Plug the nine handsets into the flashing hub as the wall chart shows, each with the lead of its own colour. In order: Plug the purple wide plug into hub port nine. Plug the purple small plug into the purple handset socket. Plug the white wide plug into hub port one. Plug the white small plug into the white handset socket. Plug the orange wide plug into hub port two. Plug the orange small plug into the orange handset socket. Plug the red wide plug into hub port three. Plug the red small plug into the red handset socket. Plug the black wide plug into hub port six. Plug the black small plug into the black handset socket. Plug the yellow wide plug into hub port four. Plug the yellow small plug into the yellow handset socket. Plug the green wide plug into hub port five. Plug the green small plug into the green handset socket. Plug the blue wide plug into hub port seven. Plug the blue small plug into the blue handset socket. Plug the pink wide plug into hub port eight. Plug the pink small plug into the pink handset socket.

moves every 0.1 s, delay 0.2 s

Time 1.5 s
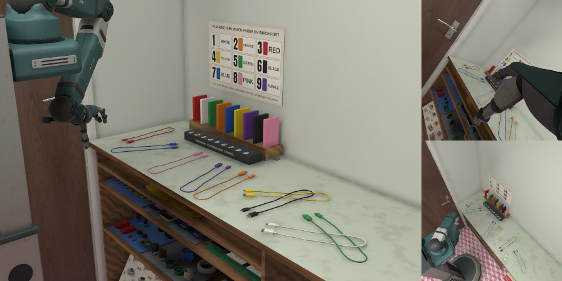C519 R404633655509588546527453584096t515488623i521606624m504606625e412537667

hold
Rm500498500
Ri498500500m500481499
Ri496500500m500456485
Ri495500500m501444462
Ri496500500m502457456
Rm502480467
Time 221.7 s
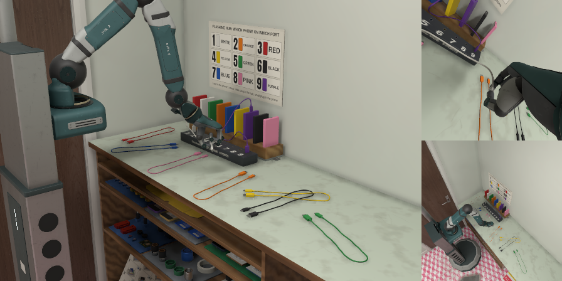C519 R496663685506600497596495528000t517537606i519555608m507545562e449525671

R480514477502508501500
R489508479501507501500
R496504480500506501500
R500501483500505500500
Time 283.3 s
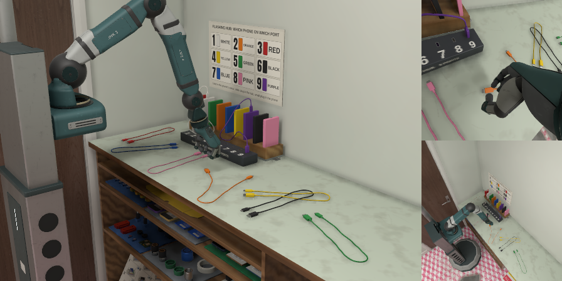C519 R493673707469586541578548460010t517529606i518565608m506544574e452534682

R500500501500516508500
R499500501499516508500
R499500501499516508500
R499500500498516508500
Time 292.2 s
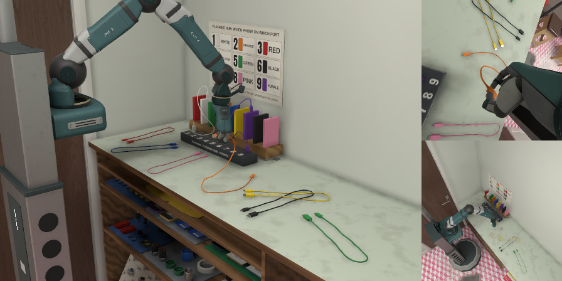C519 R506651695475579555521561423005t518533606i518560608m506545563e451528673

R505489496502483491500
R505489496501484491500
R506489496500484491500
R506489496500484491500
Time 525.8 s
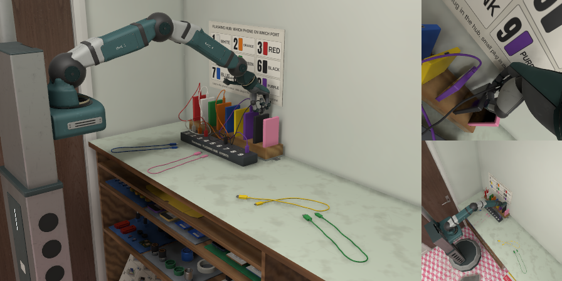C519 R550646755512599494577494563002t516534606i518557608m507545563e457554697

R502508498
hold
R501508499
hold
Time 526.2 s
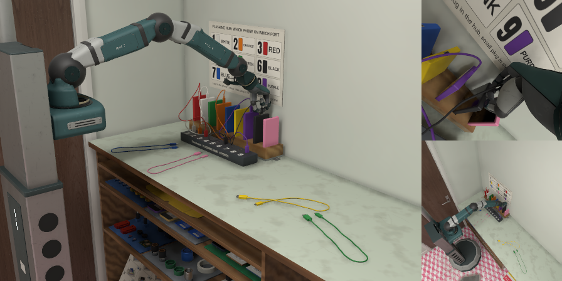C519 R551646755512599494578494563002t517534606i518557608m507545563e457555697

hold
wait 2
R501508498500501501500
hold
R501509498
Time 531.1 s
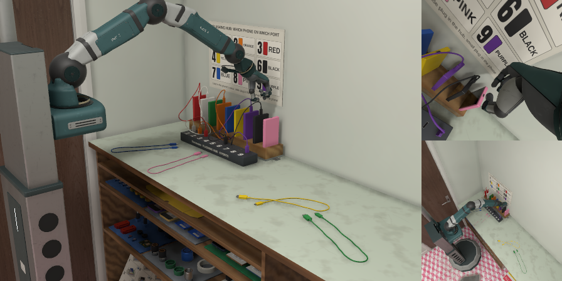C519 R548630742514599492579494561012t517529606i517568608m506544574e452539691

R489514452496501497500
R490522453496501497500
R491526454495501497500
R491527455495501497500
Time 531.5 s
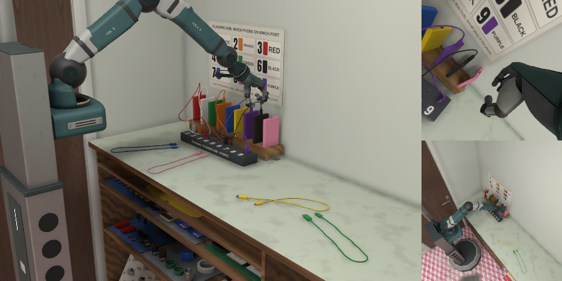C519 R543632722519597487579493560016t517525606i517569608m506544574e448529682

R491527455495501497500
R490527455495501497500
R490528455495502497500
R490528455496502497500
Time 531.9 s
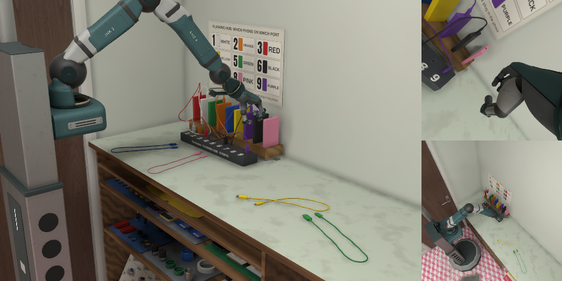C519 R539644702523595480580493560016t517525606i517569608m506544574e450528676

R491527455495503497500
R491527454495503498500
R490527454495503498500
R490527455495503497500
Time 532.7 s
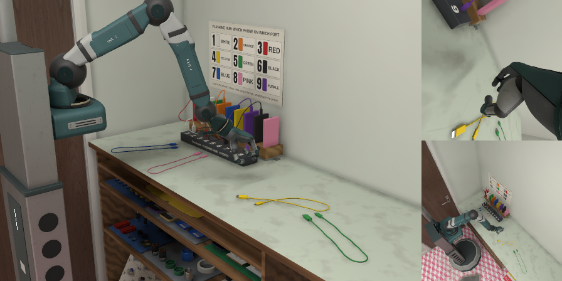C519 R531669662529589464584495554016t517525606i517569608m506544574e461540661

R492520466496503498500
R494516472497503499500
R495512478497502499500
R497507487
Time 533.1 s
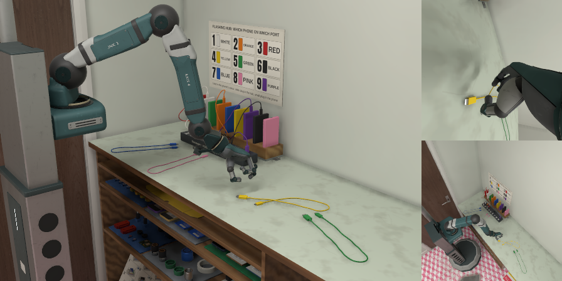C519 R527677647528586458586496551016t517525606i517569608m506544574e465546653

hold
hold
hold
R500510499495496497500t500498500i500501499
R500520499491492494500
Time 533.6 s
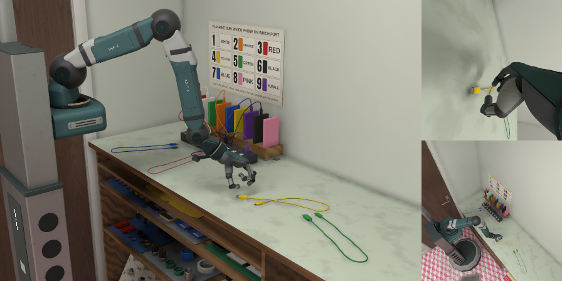C519 R527679644529585456587496550016t517525606i517569608m506544574e465548652

R501522499492494495500
R500516499495496497500
R500512500
R500510501
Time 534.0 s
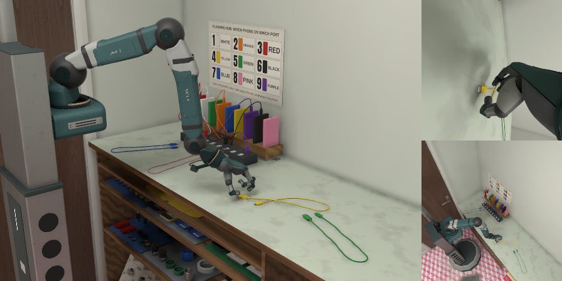C519 R527685644537579451582497557019t517523606i517570607m506544574e468556652

hold
R499502500
Rt501505501i500496501
hold
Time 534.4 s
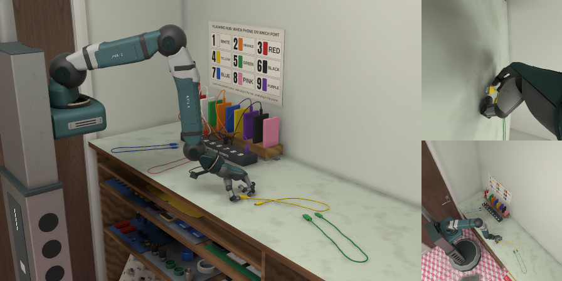C519 R527689644539578450581497558018t516524606i517570607m506544574e469560652

Ri500495500
Ri500495500
Ri501495500
Rt502502500i501495500
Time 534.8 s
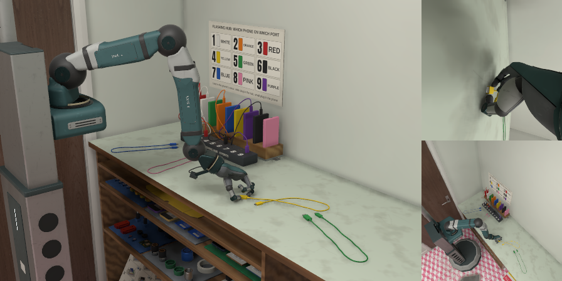C519 R527689644539578450581497558013t516527606i517567608m506544574e469560652

Rt502503500i501495500
R500502500t501503500i500495500
Rt501504500i499500500
Rt501500499i500498499
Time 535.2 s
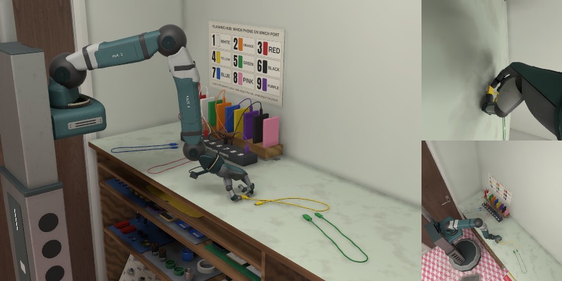C519 R527689644539577450581496558009t517529606i518562608m506544574e469560652

Rt501502499i501497498m500500497
Rt501501499i501496498
Rt501503499i501495498m500500497
R499501499t501503499m500500497
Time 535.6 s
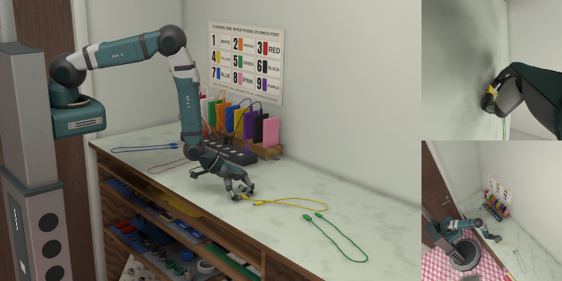C519 R527689644539578450581496558007t517531606i518561607m506544573e469560652

R500500499m500500497
R500499500m500500497
R500499500i500495499m500500497
R500498500t499500500i501496499m500500497
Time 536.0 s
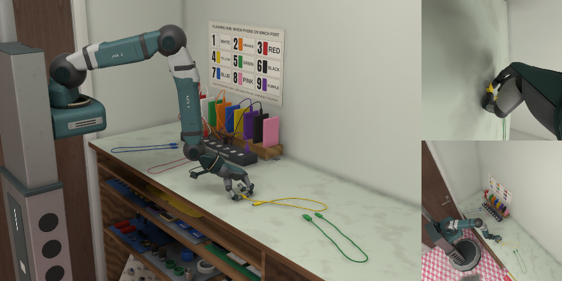C519 R527689644539578450581497558004t518533605i518560607m506544568e469560652

Rt499499500i500497499
hold
Rm500500501
Rm500500502
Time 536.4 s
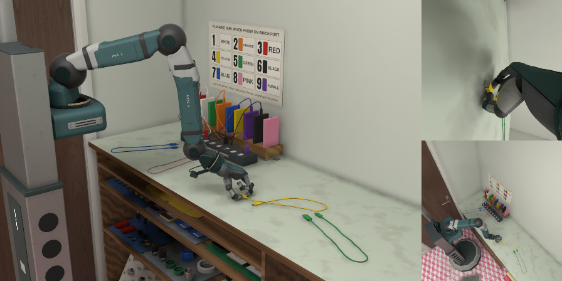C519 R527688644539578450581497558005t517532606i518560608m506544566e469559652

hold
R499499500501501501500
R494499503506504503500
R489499507511508505500
R486498509513509507500
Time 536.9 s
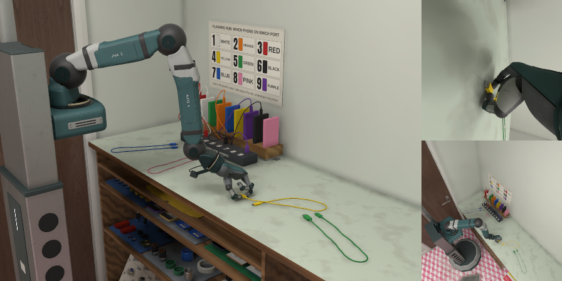C519 R527688644538578450582497558005t517531606i518560608m506544567e469559652

R486498510513510507500
R486499511513510507500
R486500512513511506500
R486500513513511505500
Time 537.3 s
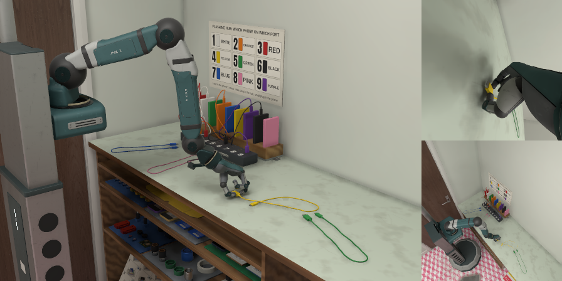C519 R521688647525589461589495546005t517531606i518560608m506544567e468554653

R486500515513511504500
R485501516513511504500
R485501516512511504500
R488501516511510503500
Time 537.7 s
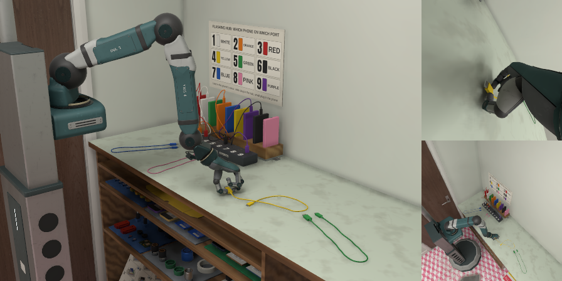C519 R515688654512596476595495530005t517531606i518560608m506544567e467551655

R490501517509508502500
R493501517507505502500
R495501516505503501500
R496502515504502501500
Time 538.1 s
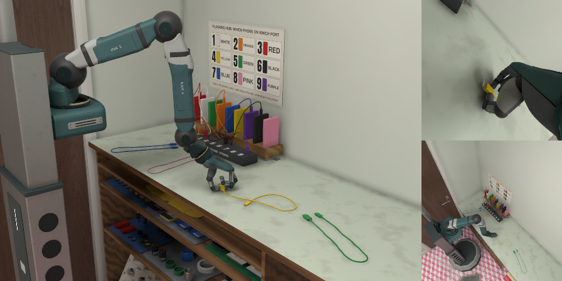C519 R509689661505599490599496515005t517531606i518560608m506544567e466550658

R497502516504501501500
R498501516504501500500
R498501514503501500500t500501500
R498501509502501500500i500499500
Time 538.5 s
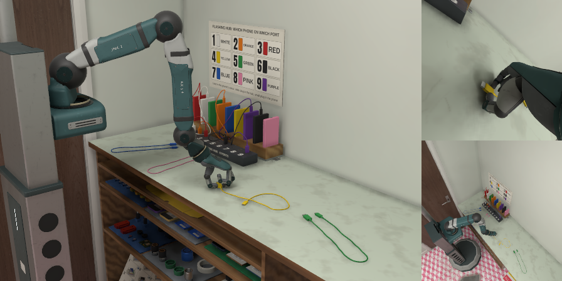C519 R507690669503600498599497511005t517531606i518560608m506544567e466550663

Rt500499500i500501500
Rt500496500i500503500
Rt500495501i500504500
Rt500496500
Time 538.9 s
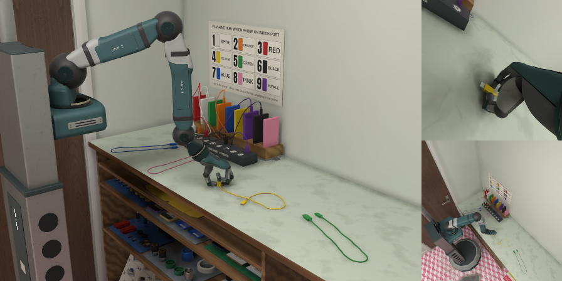C519 R506690672504600500599496510005t517532606i518560608m506544567e466551664

Rt500499500i499504500m500500502
Rt500501500
Rt500501500m500500503
Rm500500503
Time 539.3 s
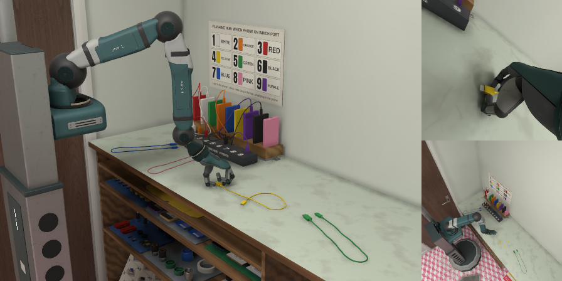C519 R506690672504600500599496510012t517527606i518565608m506544568e466551664

hold
hold
R500490500m500500501
R500479500i500499500m500500503
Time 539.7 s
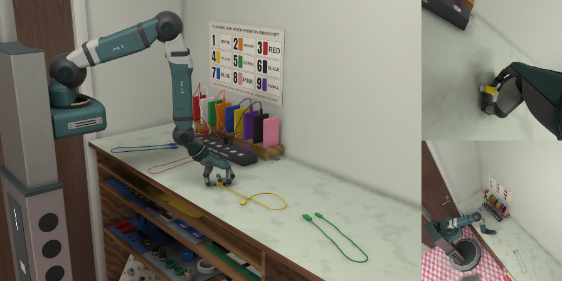C519 R506690672504600500599496510012t517528606i517566608m506544572e466551664

R500469500502503502500t500503499i500497499m500500501
R500466500504506504500t501500500i500499500m500500502
R500472500506509506500t500501500
R500482501508512507500
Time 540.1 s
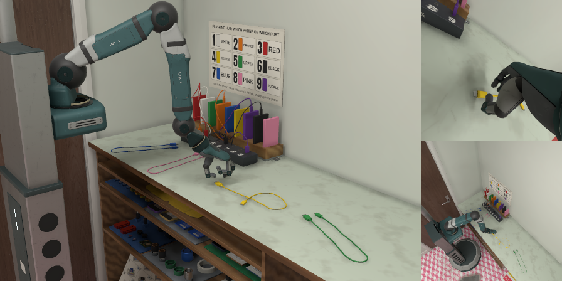C519 R506680672502600502600498507010t517529606i518565607m506544573e463543664

R500491501508514508500
R500496501508514509500
R500499500508514509500
R500499500507515508500
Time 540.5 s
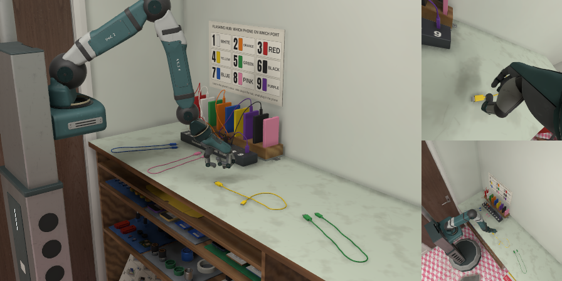C519 R506673673493599514599509489010t517529606i517565608m506543574e457534663

R499500500507515508500
R500500501507515508500
R500500501506515508500
R499500501506515508500
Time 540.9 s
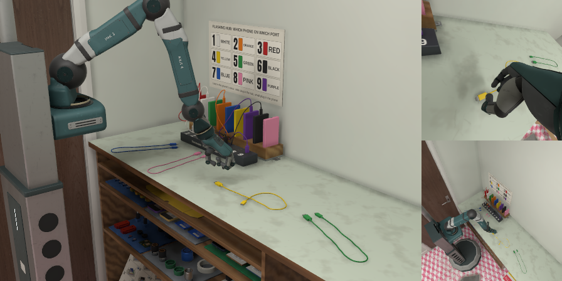C519 R505673673485595527592523470010t517529606i517565608m506543574e457534662

R499500500505515508500
R499500500505516508500
R500500501505516508500
R500500501504516508500
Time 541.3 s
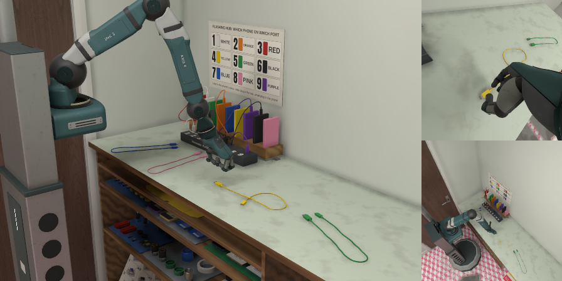C519 R505673674482590539580537452010t517529606i517565608m506543574e457534662

R499500501504516508500
R499500501503516508500
R499500501503516508500
R500500501502516508500
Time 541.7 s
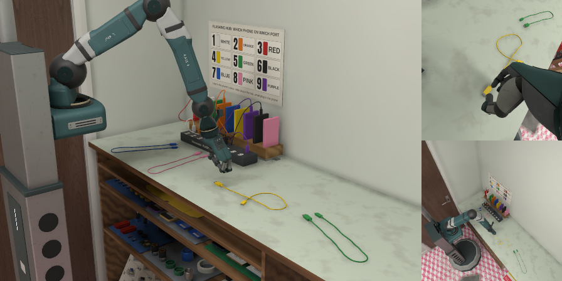C519 R504673675482585550558550436010t517529606i517565608m506543574e457534662

R499500501502516508500
R499500501501516508500
R499500501501516508500
R500500501500516508500
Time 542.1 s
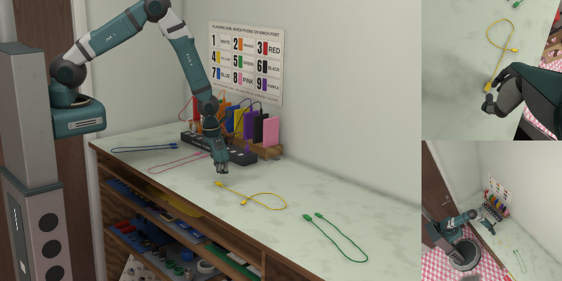C519 R504673676485581556538557427010t517529606i517565608m506543574e458535663

R500500501500517508500
R500500501499517508500
R499500502499516508500
R499500502498516508500
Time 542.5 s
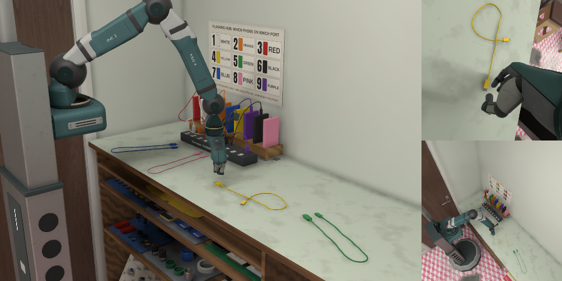C519 R504673677490580559511560421010t517529606i517565608m506543574e459536663

R499500502498516508500
R500499502497516508500
R500499502496516508500
R500500502496516508500
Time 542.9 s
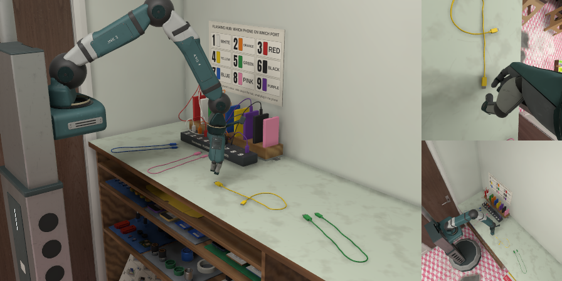C519 R504672677496581558481557420010t517529606i517565608m506543574e460539665

R499500502495516508500
R500500502495515508500
R500500502494515507500
R500500502494515507500
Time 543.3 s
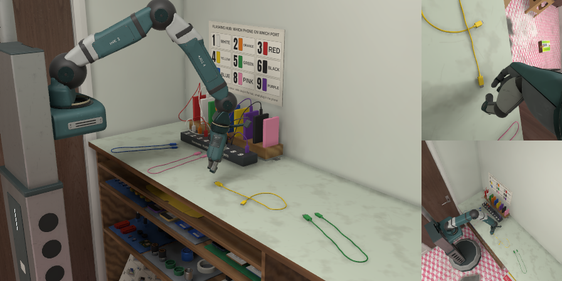C519 R504672678499584554459549423010t517529606i517565608m506543574e461541666

R500499501493515507500
R500500501492515508500
R500500502492515507500
R500500502491515507500
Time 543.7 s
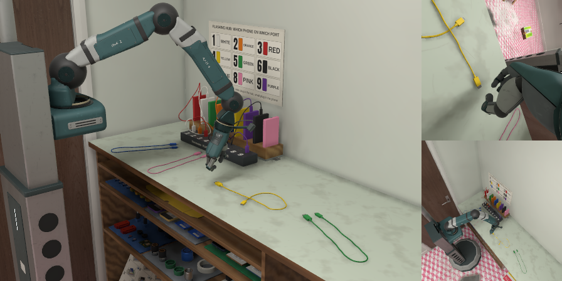C519 R504672678501590544435534432010t517529606i517565608m506543574e463546669

R500500502491514507500
R500500502491514507500
R500501502490514506500
R500502502490513506500
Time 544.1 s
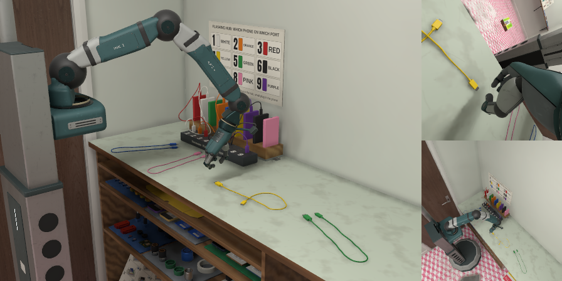C519 R504673679500595531419518444010t517529606i517565608m506543574e466552671

R500504501489513506500
R500507501489513506500
R500514501490510505500
R500519501493507504500
